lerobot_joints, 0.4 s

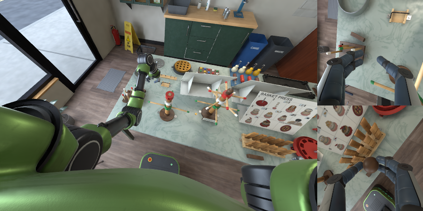R joints 88 25 80 68 -107 70, 269 -757 214, 51 -19 -84, -75 -57 -33, 28, tips 0 -23 145, 12 22 146, -12 22 146. L joints -2 32 86 27 -104 96, 684 184 253, 23 23 -94, 1 -97 -24, 31, tips 0 24 146, 12 -24 147, -12 -23 147. Torso joints 729. Base. Camera 99 11 898, 49 10 -87, 20 -98 0
{"right_j1.pos": 88.0, "right_j2.pos": 24.9, "right_j3.pos": 80.1, "right_j4.pos": 67.6, "right_j5.pos": -107.0, "right_j6.pos": 70.3, "right_grip.pos": 22, "right_thumb_x.pos": 0.0, "right_thumb_y.pos": -23.1, "right_thumb_z.pos": 144.8, "right_index_x.pos": 11.5, "right_index_y.pos": 21.8, "right_index_z.pos": 146.1, "right_middle_x.pos": -11.5, "right_middle_y.pos": 22.5, "right_middle_z.pos": 146.4, "left_j1.pos": -1.9, "left_j2.pos": 31.8, "left_j3.pos": 86.5, "left_j4.pos": 26.9, "left_j5.pos": -103.7, "left_j6.pos": 96.1, "left_grip.pos": 24, "left_thumb_x.pos": 0.0, "left_thumb_y.pos": 24.5, "left_thumb_z.pos": 145.9, "left_index_x.pos": 11.5, "left_index_y.pos": -23.5, "left_index_z.pos": 146.6, "left_middle_x.pos": -11.5, "left_middle_y.pos": -23.3, "left_middle_z.pos": 146.6, "t1.pos": 729.0, "forward.pos": 0.0, "left.pos": 0.0, "turn_left.pos": 0.0}

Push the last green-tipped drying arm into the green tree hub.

{"right_j1.pos": 88.0, "right_j2.pos": 24.9, "right_j3.pos": 80.0, "right_j4.pos": 67.6, "right_j5.pos": -107.0, "right_j6.pos": 70.2, "right_grip.pos": 10, "right_thumb_x.pos": 0.0, "right_thumb_y.pos": -2.6, "right_thumb_z.pos": 137.1, "right_index_x.pos": 11.5, "right_index_y.pos": 7.6, "right_index_z.pos": 141.9, "right_middle_x.pos": -11.5, "right_middle_y.pos": 5.7, "right_middle_z.pos": 140.7, "left_j1.pos": 14.7, "left_j2.pos": 37.2, "left_j3.pos": 73.5, "left_j4.pos": 38.0, "left_j5.pos": -100.4, "left_j6.pos": 106.0, "left_grip.pos": 24, "left_thumb_x.pos": 0.0, "left_thumb_y.pos": 24.6, "left_thumb_z.pos": 145.9, "left_index_x.pos": 11.5, "left_index_y.pos": -23.4, "left_index_z.pos": 147.0, "left_middle_x.pos": -11.5, "left_middle_y.pos": -23.4, "left_middle_z.pos": 146.6, "t1.pos": 729.0, "forward.pos": -0.1, "left.pos": -0.1, "turn_left.pos": 0.0}
